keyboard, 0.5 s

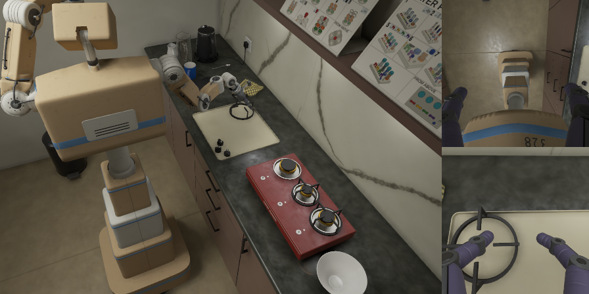R 199 1217 1542, 54 82 19, 35 -1 -94, 57, tips 0 -37 146, 0 36 147. L -563 736 1358, 0 100 0, 91 0 41, 126, tips 0 75 146, 0 -74 147. Base. Camera 1333, 2 72 70, 100 -3 0

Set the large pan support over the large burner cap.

R> a15 f10 w15 q4
